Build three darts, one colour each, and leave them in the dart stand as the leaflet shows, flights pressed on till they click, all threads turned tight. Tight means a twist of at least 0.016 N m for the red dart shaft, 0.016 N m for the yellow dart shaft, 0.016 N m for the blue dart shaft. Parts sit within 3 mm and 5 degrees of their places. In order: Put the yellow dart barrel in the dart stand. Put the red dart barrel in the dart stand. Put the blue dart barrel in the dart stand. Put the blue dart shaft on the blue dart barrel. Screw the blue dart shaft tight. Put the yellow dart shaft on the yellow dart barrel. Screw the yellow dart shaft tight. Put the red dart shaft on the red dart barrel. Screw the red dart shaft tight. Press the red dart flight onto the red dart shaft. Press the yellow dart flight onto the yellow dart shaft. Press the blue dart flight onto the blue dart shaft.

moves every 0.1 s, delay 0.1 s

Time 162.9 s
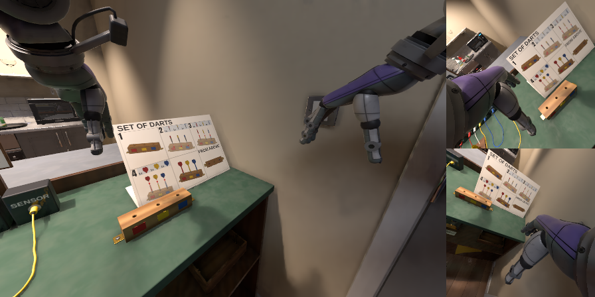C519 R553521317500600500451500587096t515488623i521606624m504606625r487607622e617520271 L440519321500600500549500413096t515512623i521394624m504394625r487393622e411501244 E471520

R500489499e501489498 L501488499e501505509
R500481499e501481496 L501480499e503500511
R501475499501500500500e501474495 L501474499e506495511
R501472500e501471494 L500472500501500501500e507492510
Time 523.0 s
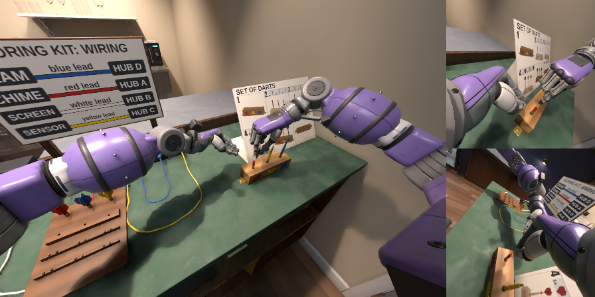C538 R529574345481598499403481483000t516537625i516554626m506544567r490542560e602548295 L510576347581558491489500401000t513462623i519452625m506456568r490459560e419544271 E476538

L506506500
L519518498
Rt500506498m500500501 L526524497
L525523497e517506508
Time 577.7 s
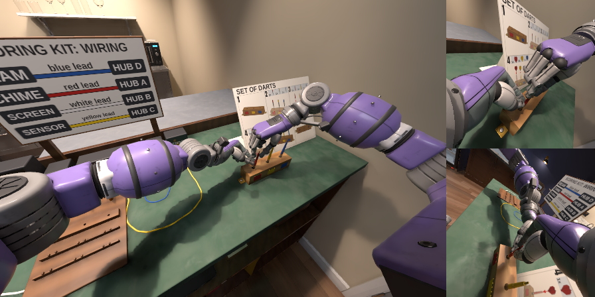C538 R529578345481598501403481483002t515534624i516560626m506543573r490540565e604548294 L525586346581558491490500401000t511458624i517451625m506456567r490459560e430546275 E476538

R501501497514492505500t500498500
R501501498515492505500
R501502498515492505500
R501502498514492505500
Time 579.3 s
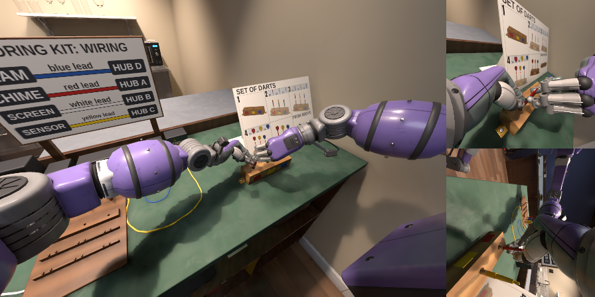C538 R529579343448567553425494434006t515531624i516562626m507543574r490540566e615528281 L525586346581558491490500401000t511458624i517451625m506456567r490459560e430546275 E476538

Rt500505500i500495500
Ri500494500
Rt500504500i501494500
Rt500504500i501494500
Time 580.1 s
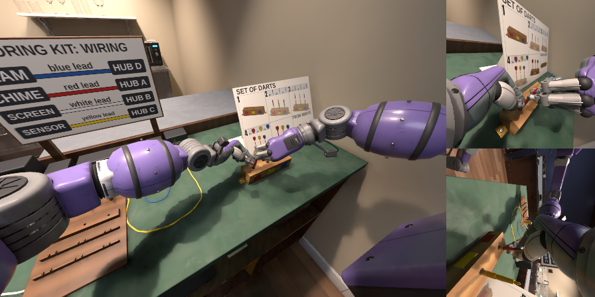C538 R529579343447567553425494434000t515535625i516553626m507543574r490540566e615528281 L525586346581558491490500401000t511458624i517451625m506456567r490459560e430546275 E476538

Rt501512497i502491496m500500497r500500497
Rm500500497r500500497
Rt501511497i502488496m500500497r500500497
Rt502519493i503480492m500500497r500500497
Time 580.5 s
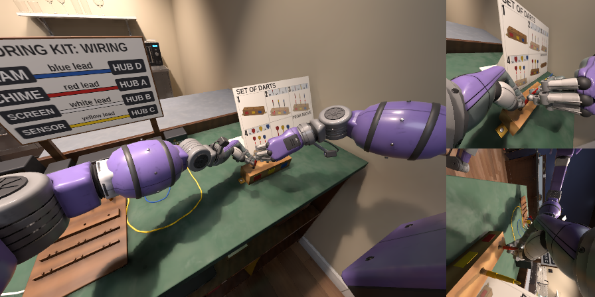C538 R529579344448567553425494434000t515538624i517554626m507543570r490540561e615528281 L525586346581558491490500401000t511458624i517451625m506456567r490459560e430546275 E476538

Rt503528488i505471486m500500497r500501497
R500500500500501500500t504528487i505471485m500500497
R500500499500503500500m500500497r500501498
R500499499499508500500t504528487r500501498
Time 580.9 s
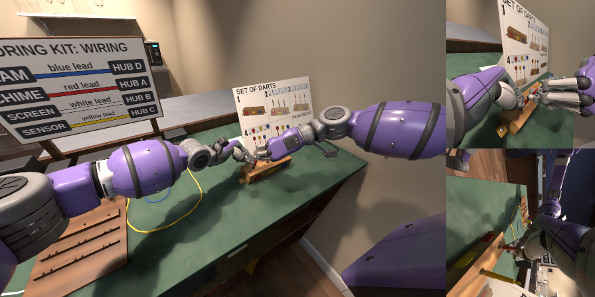C538 R529579344448567553425494435000t515538624i517553626m507544566r490541558e615528281 L525586346581558491490500401000t511458624i517451625m506456567r490459560e430546275 E476538

R500500499498512500500m500501498e501483495
R500500499499515500500e503485491
R500500498499516500500
R499500498499516500500e502488493
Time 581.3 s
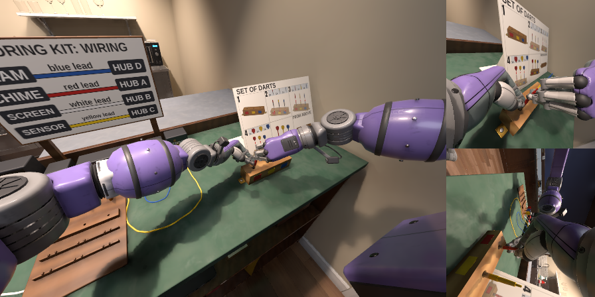C538 R529578343459568561414493450000t514538624i517553626m507544563r490542556e615522278 L525586346581558491490500401000t511458624i517451625m506456567r490459560e430546275 E476538

R499500499498515500500
R500500500498515500500
R500500500499515500500e497485499
R500500500499516500500
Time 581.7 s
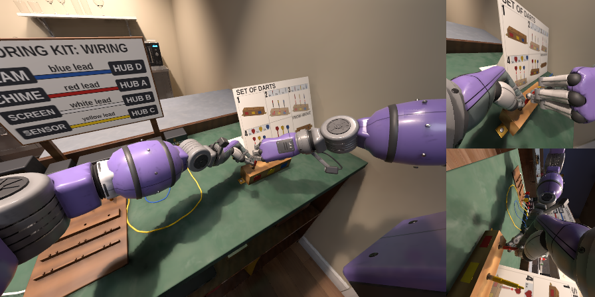C538 R529579344473570566405491470000t514538624i517553626m507545563r490542556e616517277 L525587346581558491490500401000t511458624i517451625m506456567r490459560e430547275 E476538

R500499499499515501500
R499500499499510500500
Rt506528487r500501499
R501500499500501500500
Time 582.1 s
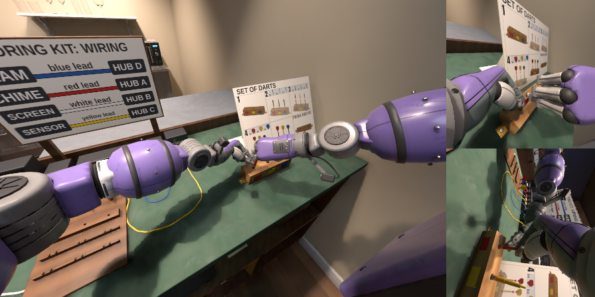C538 R529579344484571569401490487000t514538624i517553626m507545563r490542556e611506279 L525586346581558491490500401000t510458624i517451625m506456567r490459560e430546275 E476538

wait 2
Rt505524489i504476488 Lt505495499
Rt502511496i501490496
Rt500499500i500501500
Rt500499500i500501500
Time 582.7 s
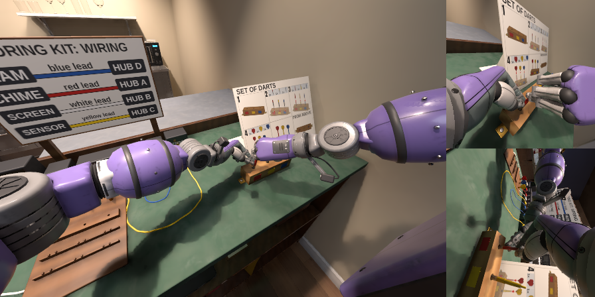C538 R529579343484571569401490488000t514537624i516553626m507545563r490543555e611505279 L525586346581558491490500401000t510458624i517451625m506456567r490459560e430546275 E476538

Rt500499500i500502500
Rt501499500i500502500
Rt501496500i500504500m500500501r500500501
Rt501495500i499506500m500499505r500498505
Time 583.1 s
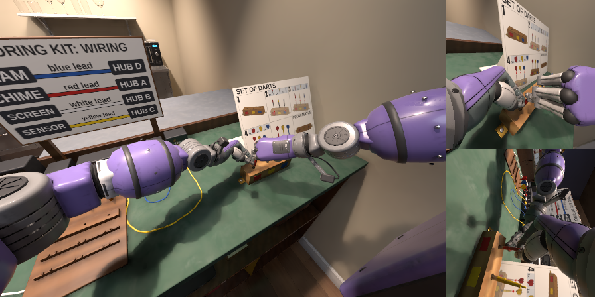C538 R529579343485571569401490488000t514535625i516556626m507545563r490543555e611505279 L525586346581558491490500401000t511458624i517451625m506456567r490459560e430546275 E476538

Rt501497500m500499504r500499505
Rm500498505r500499505
Rm500498504r500499505
Rt500501500m500499504r500499505
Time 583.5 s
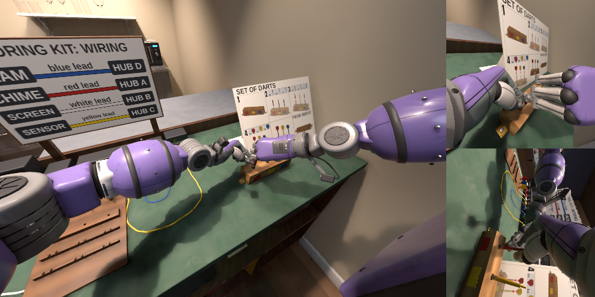C538 R529579343485571569401490488005t515531625i516561626m507543569r490542561e611505279 L525586346581558491490500401000t511458624i517451625m506456567r490459560e430546275 E476538

hold
R502500501501496500500m500501502
R503500501501491500500
R504500501501487500500m499501502r500499501 L505501499
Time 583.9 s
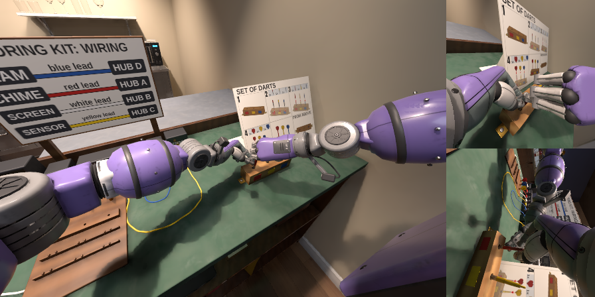C538 R529579344482570569402491484005t515532625i516562626m507542572r490541566e612507278 L525586346581558491490500401000t511458624i517451625m506456567r490459560e430546275 E476538

R503501500501484500500
R502501500502483500500
R501500501502482499500
R502500501502482499500 L504501498
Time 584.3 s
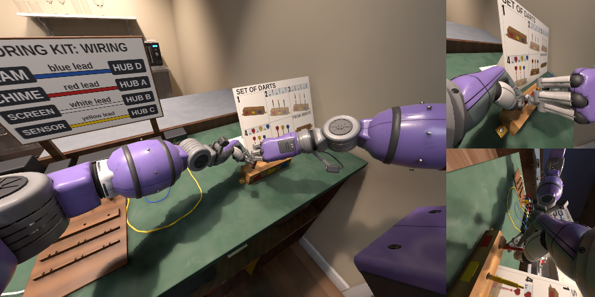C538 R529579343466569565408491461005t515532625i516562626m506543574r490540567e617521275 L525586346581558491490500401000t511458624i517451625m506456567r490459560e430546275 E476538

R503500501502483500500
R503500501501484500500
R503500501501484500500
R502501501501489500500
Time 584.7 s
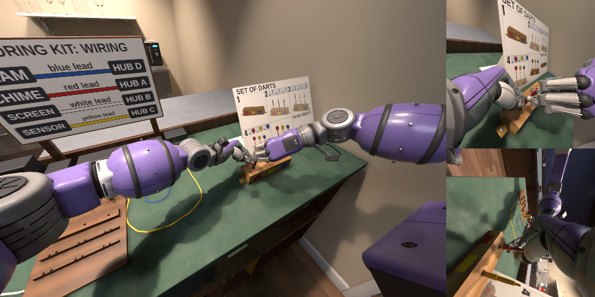C538 R529579343452567556421493439005t515532625i516562626m506543574r490540567e616527278 L525586346581558491490500401000t511458624i517451625m506456567r490459560e430546275 E476538

hold
R500500500500499500500
hold
R501500500
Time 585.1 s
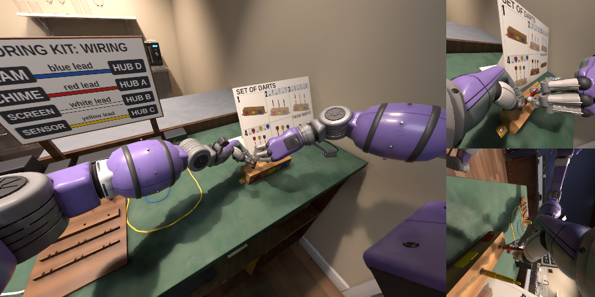C538 R529579344447567553426494434005t515532625i516562626m506543574r490540567e615530280 L525586346581558491490500401000t511458624i517451625m506456567r490459560e430546275 E476538

Rt500502500i500497500
Rt500505500i500493500
Rt500505500i501493500
Rt500505500i501493500
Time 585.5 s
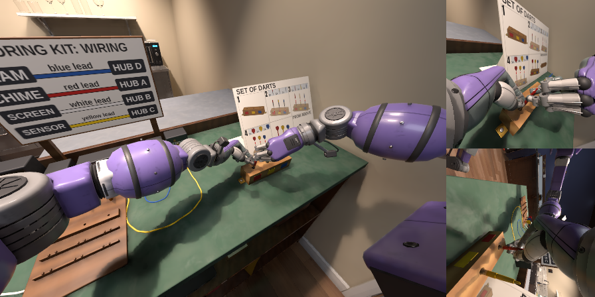C538 R529579344448567553425494434000t515535625i516558626m506543574r490540567e615530280 L525586346581558491490500401000t511458624i517451625m506456567r490459560e430546275 E476538

Ri501494499
Rt501504498i501494498r500500499
Rt501509496i502490496m500500497r500500497
hold
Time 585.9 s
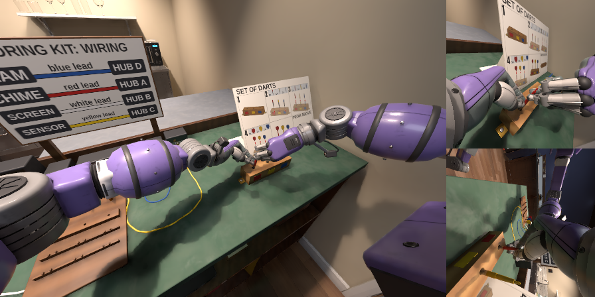C538 R529579343448567553425494434000t515537625i516554626m506543574r490540566e615530280 L525586346581558491490500401000t511458624i517451625m506456567r490459560e430546275 E476538

Rt501510497m501500497r500500497
R501500500t501511497i501489496m501500497r500500497
Rt502518493i503481492m500500497r500500497 L505501499
Rt503527488i505472486m500500497r500500497
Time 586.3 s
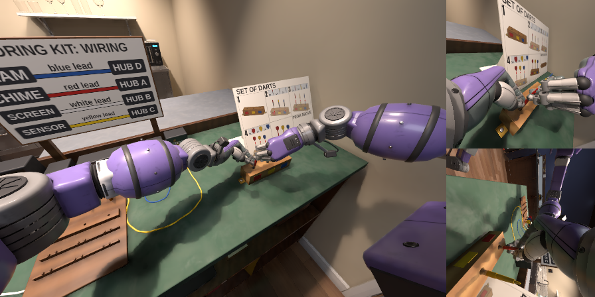C538 R529579344448567553425494434000t515538624i516554626m507543570r490540562e615530280 L525586346581558491490500401000t511458624i517451625m506456567r490459560e430546275 E476538

R501500500500501500500m500500497r500500497
R501500499500503500500t503527488m500500497 L504501499
R501500499499508500500m500500497r500501498
R500500498499512500500r500501498
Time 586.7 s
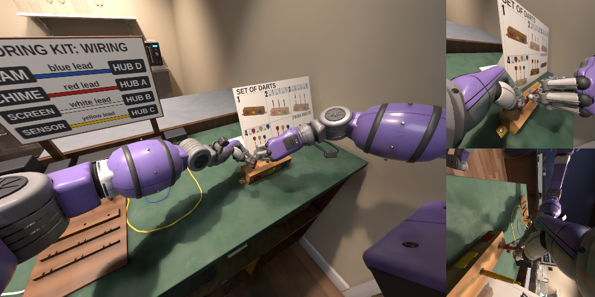C538 R529579344449567554423493436000t515538624i517553626m506543566r490540558e615530280 L525586346581558491490500401000t511458624i517451625m506456567r490459560e430546275 E476538

R500500498499515500500m500501498
R500500498498516500500
R499500499498516500500r500501499
R499500499499516500500
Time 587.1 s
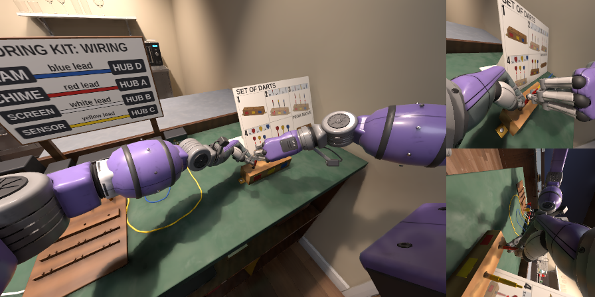C538 R529579344462569562411492454000t514538624i517553626m506544564r490541557e617525277 L525586346581558491490500401000t510458624i517451625m506456567r490459560e430546275 E476538

R500500499499516500500
R501500499498516500500t505527488m500501499r500501499
R501499499499516500500
R500499499499515501500
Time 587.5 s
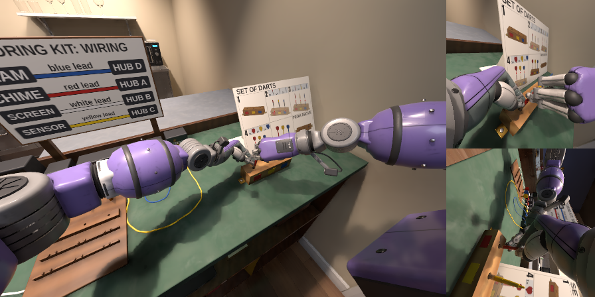C538 R529579344477570568403491476000t514539624i517554626m506545563r490542556e616518276 L525586346581558491490500401000t510458624i517451625m506456567r490459560e430546275 E476538

R499500498499510501500
R499500499 L505501498
hold
hold
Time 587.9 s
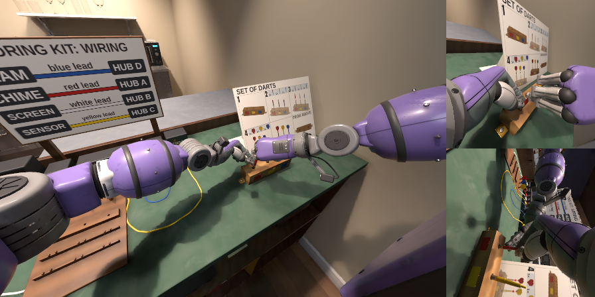C538 R529579344484571569401490488000t514538624i517553626m506545563r490543555e610504280 L525586346581558491490500401000t510458624i517451625m506456567r490459560e430546275 E476538

R501500499t505524490i504477489 L501501498t504496499
Rt502510496i501490496 L496499497t502498500i500502500
Rt500499500i500501500 L488493496t501502500i500498501m500500501r500500501
R501499500t500499500 L479486494501501501500t503507500i499492501m500500504r500501503
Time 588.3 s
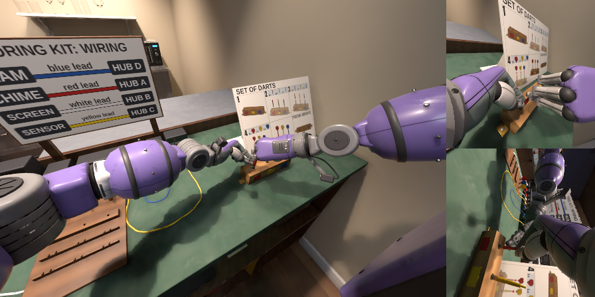C538 R528579343484570569401490488000t514538624i516554626m506545563r490543555e610504280 L524586345581558491489500401000t510459624i517451625m506456567r490459560e428546275 E476538

R501497500497500499500t500498500i500501500 L468487492502501504500t504511500i498484502m500500505r500501504
R500493501493499498500t500498500i500501500 L462493490502501507500t504516500i498481501m500500504r500501504e470485486
R500488502488498497500t500496500i499504499m500500501r500500501 L458498488502501508500t502511500i499489499e469487483
R500485503483498497500t501493500i499509499m500501503r500498505 L457499487502502508500t501505500m500500502e470488481
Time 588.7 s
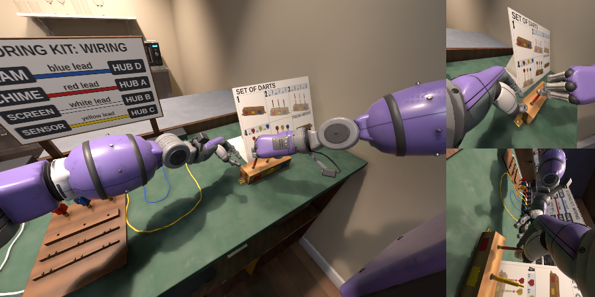C538 R529577344485575564401491487001t514535624i516556626m506545563r490543555e610503279 L510582342577564492488502401012t514472624i515434627m506456573r490460565e418542271 E476538

R500485503481497497500m500498506r500499505e498503506 L456500487502502509500
R500487502481497497500t501497500i499505500m500498508r500499505e494500510 L457499488502502509500r500500501
R499488503481497497500r500499506e492501514 L456500487502502509500
R499488503481498497500m500501503e491504516 L456499487503502509500
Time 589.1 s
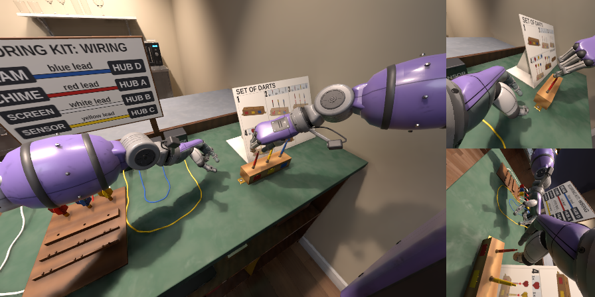C538 R529571344486590541401492486009t515529624i515565625m507544570r490541561e609504281 L491582336568573493486503401015t515475624i515432625m506456574r490460566e406537262 E476538

R500490502482498497500m500500502e489502517 L457500487502502509500
R500490502482498498500m500500502r500500502e487499517 L457500487502501509500
R498491500483498500500r500500501e489501515 L458499488502501509500
R497493497485500502500m500500502e495509511 L457501487502502509500
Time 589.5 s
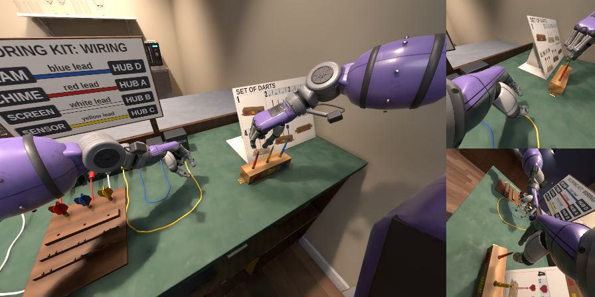C538 R528567344489598515402491485010t515529624i515565625m507544573r490540566e604504288 L472582331557582495484505401015t515474624i515432625m506456574r490460566e396534252 E476538

R496494492488503506500e505516502 L457499488502502509500
R496496486490505510500e515525493 L457499487502502509500
R495497481492507513500e522536486 L457499487503502509500
R495498480494509514500e524545481 L458500487503501509500
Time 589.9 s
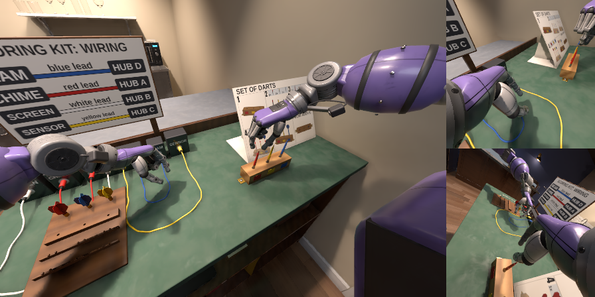C538 R526565338478598498403478492009t515529624i515565625m507544574r490540566e606511290 L452582326546589497480507402015t515474624i515432625m506456574r490460566e389532241 E476538

R494499480494509515500 L458500488502501509500
R493499478493509516500 L456500487502502509500
R492499478493509516500 L456500487502502509500
R493498478494509516500 L457501487502501509500
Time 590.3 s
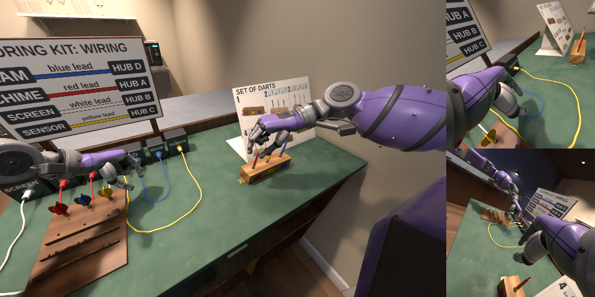C538 R523564330457590494410457508009t515529624i515565625m507544574r490540566e614533281 L434582320534594500477508403015t515474624i515432625m506456574r490460566e384532230 E476538

R493499478494509516500 L456500487502501509500
R494499480494509514500 L456500487502501509500e495497479
R497499488496505509500 L457500488502501509500e496496480
L457501488502502509500e497498481
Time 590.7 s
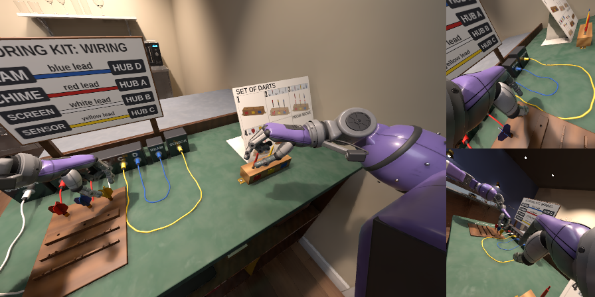C538 R519563321438578494423441523009t515529624i515565625m507544574r490540566e615557269 L415582315522598503475508404015t515474624i515432625m506456574r490460566e381531220 E476538

Re499503500 L457500488503502509500
L457501487503501509500
L457501487502501509500
L460499488502501508500
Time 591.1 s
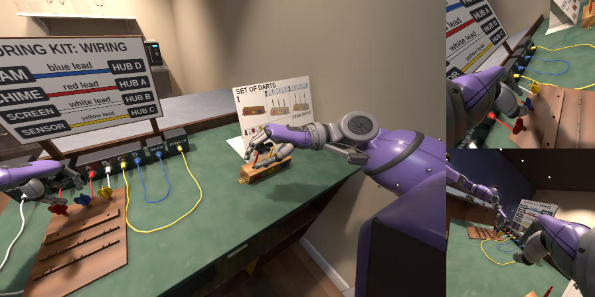C538 R519562321437577494424440524009t515529624i515565625m507544574r490540566e615560267 L396583310509599507472509405015t515474624i515432625m506456574r490460566e380531211 E476538

L474501492501501505500
hold
R500500500 L500500501500500501500
hold
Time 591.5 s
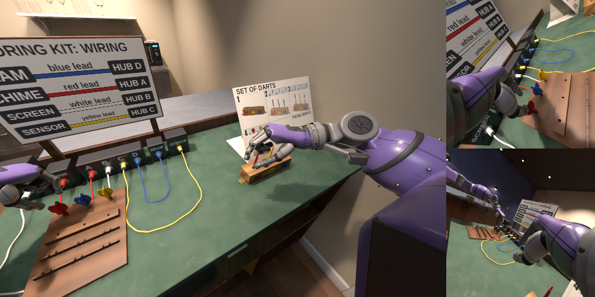C538 R519562321437577494424440523009t515529624i515565625m507544574r490540566e615559267 L387583307503600508470508405015t515474624i515432625m506456574r490460566e380532208 E476538

hold
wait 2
R499501500
hold
hold
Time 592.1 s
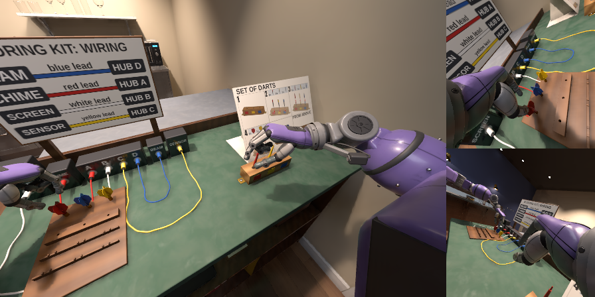C538 R519563321437577494424440523009t515529624i515565625m507544574r490540566e615559267 L387583307502600508470508405015t515474624i515432625m506456574r490460566e380532208 E476538

R499500500
hold
hold
L499509499
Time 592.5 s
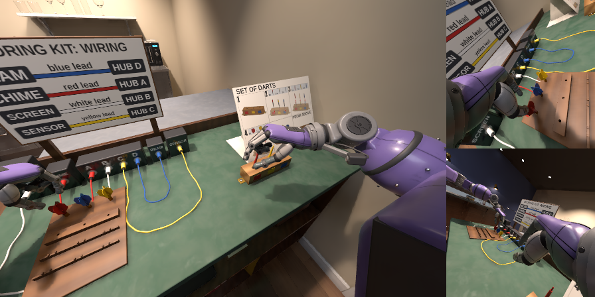C538 R519563321437577494424440523009t515529624i515565625m507544574r490540566e615559267 L387583307502600508470508405015t515474624i515432625m506456574r490460566e380532208 E476538

L498518498500499500500e500501499
L498521498
L499517499
L500511499
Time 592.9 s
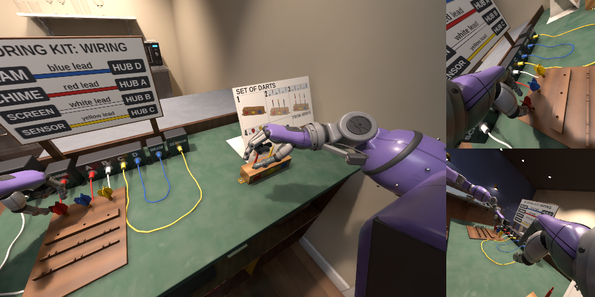C538 R519563321437577494424440523009t515529624i515565625m507544574r490540566e615559267 L386589307502600508471508405015t515474624i515432625m506456574r490460566e380533208 E476538

L500504500
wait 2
Lt501497500i500502500
Lt501495500i500504500
Li500504500
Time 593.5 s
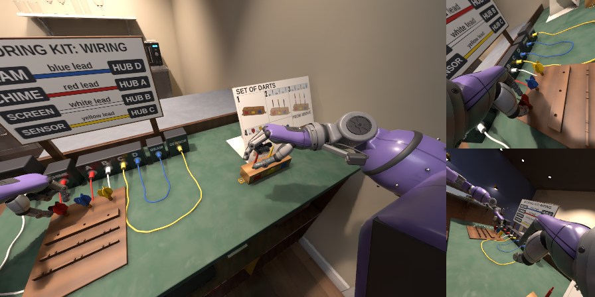C538 R519563321437577494424440523009t515529624i515565625m507544574r490540566e615559267 L386591307502600508471508405014t515474624i515432625m506456574r490460566e380534208 E476538

Lt500496500i500504500
Lt500497500i500504500
Lt499497500i500505500
Lt499496500i500505500
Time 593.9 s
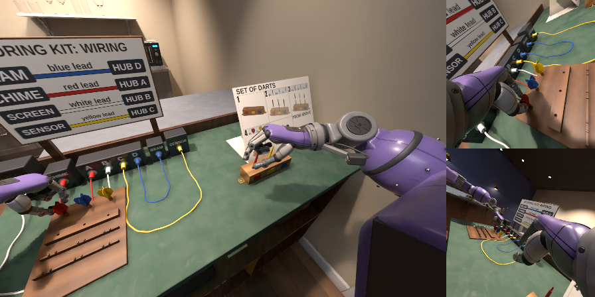C538 R519563321437577494424440523009t515529624i515565625m507544574r490540566e615559267 L386591307502600508471508405006t515468624i516437625m506456574r490460566e380534208 E476538

Lt500496500i501505500
Lt500496500i500505500
Lt500496500i500505500
Lt500498499i500503499
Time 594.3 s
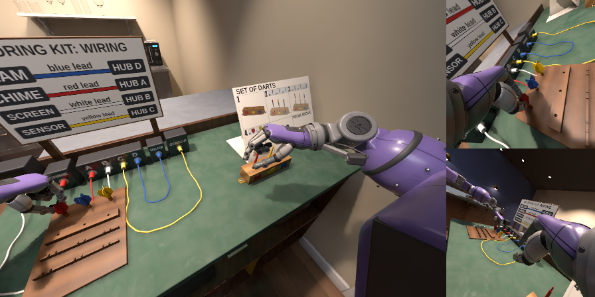C538 R519563321437577494424440523009t515529624i515565625m507544574r490540566e615559267 L386591307502600508471508405000t515464624i516443626m506456574r490460566e380533208 E476538

Lt501490497i502510496m500500498r500499498
Lt502483493i503516492m500500497r500500497
Lt502481492i503518492m500500497r500500497
Lt502480492m500500497r500500497
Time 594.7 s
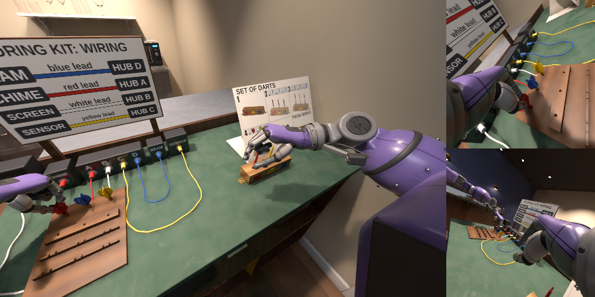C538 R519563321437577494424440523009t515529624i515565625m507544574r490540566e615559267 L386591307502600508471508405000t515463624i516446625m506456573r490460564e380533208 E476538

Lt502482493m500500497r500500497
Lm500500497r500500497
Lm500500497r500500497
hold
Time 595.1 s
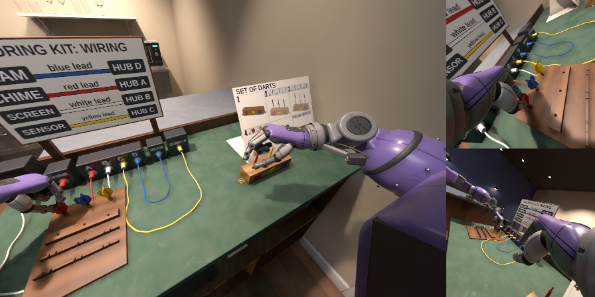C538 R519563321437577494424440523009t515529624i515565625m507544574r490540566e615559267 L386591307502600508471508405000t515462624i516446625m506456569r490460561e380533208 E476538

L500499500t503482493m500500497r500499497
L500495500
L500489500m500500497
L502481500r500499499
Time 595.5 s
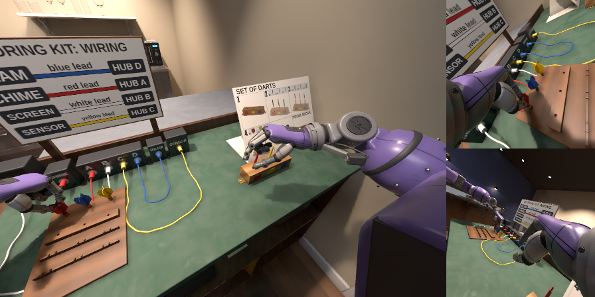C538 R519563321437577494424440523009t515529624i515565625m507544574r490540566e615559267 L386590307502600508471508405000t515462624i516446625m506456566r490459557e380533208 E476538

L505474499499499500500
L514472496499497500500m500499498r500499499
L525472494500495500500
L532473493500494500500
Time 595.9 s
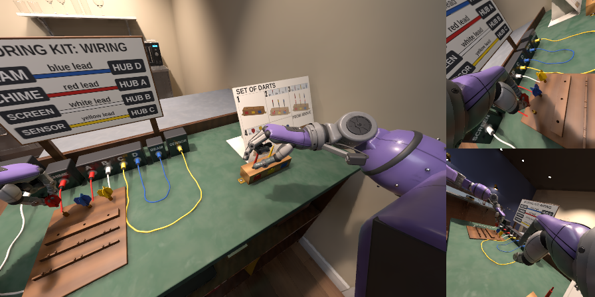C538 R519563321437577494424440523009t515529624i515565625m507544574r490540566e615559267 L389581306502600507473508404000t515462624i517446625m507456563r490458556e380531206 E476538

L535474492500493500500
L535474492500493500500
L536474492500493499500e500487500
L536474492500493499500
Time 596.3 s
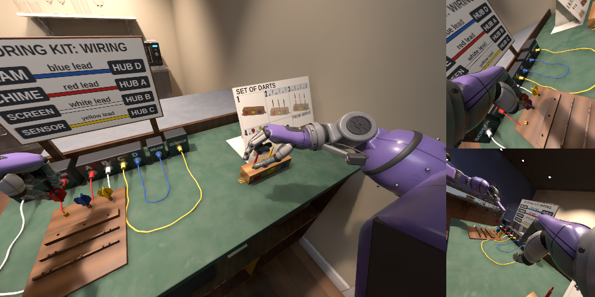C538 R519563321437577494424440523009t515529624i515565625m507544574r490540566e615559267 L403569303501600508482508402000t515462624i517446625m507455562r490458556e380527203 E476538

L534475493500493500500
L520486496499496500500
L508494499
R500500500
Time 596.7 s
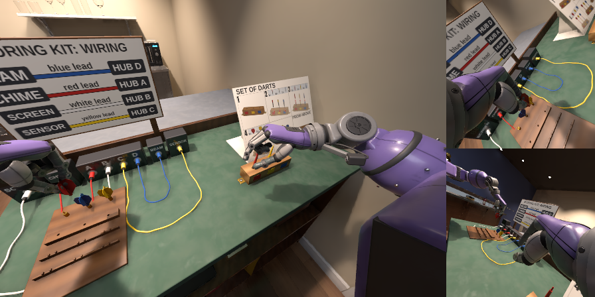C538 R519563321437577494424440523009t515529624i515565625m507544574r490540566e615559267 L416560300500600508491508401000t515462624i517446625m507455562r490458556e380523205 E476538

hold
hold
B501496495
B502490488
